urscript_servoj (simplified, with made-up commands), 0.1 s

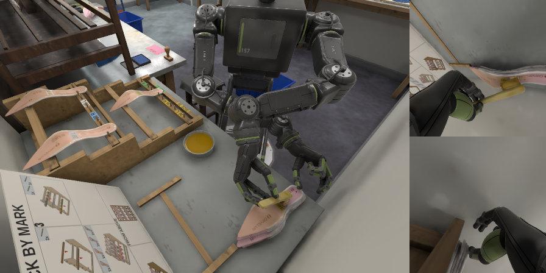R joints 63 -6 -93 72 -21 -43 16, 576 217 836, 96 -1 -27, 4 99 10, 40, tips 14 19 124, 24 74 126, 6 74 125, -10 40 66, -22 39 60. L joints 84 4 -86 62 -149 83 142, 679 86 923, 56 79 -24, -47 54 70, 3, tips 12 -38 123, 21 -55 127, 4 -58 126, -12 -59 121, -28 -65 110. Torso joints 328. Base. Camera 928 -15 1387, -65 -16 -75, -23 97 -1
right: servoj([1.0998, -0.0993, -1.6171, 1.2539, -0.3705, -0.7497, 0.2852])
right: rq_move(149)
right: set_thumb([0.014, 0.019, 0.124])
right: set_index([0.024, 0.074, 0.126])
right: set_middle([0.006, 0.074, 0.125])
right: set_ring([-0.010, 0.040, 0.066])
right: set_little([-0.022, 0.039, 0.060])
left: servoj([1.4643, 0.0695, -1.4932, 1.0827, -2.6053, 1.4461, 2.4853])
left: rq_move(246)
left: set_thumb([0.012, -0.038, 0.123])
left: set_index([0.021, -0.055, 0.127])
left: set_middle([0.004, -0.058, 0.126])
left: set_ring([-0.012, -0.059, 0.121])
left: set_little([-0.028, -0.065, 0.110])
set_torso([0.328])
set_base([0.000, 0.000, 0.0000])

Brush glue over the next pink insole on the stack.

right: servoj([1.0925, -0.0997, -1.6166, 1.2468, -0.3759, -0.7449, 0.2960])
right: rq_move(147)
right: set_thumb([0.023, 0.018, 0.124])
right: set_index([0.023, 0.074, 0.125])
right: set_middle([0.006, 0.075, 0.125])
right: set_ring([-0.011, 0.040, 0.066])
right: set_little([-0.021, 0.039, 0.059])
left: servoj([1.4708, 0.0538, -1.4866, 1.0463, -2.6019, 1.4273, 2.4687])
left: rq_move(255)
left: set_thumb([0.014, -0.051, 0.118])
left: set_index([0.020, -0.047, 0.124])
left: set_middle([0.004, -0.058, 0.125])
left: set_ring([-0.011, -0.053, 0.119])
set_base([0.000, 0.000, 0.0003])
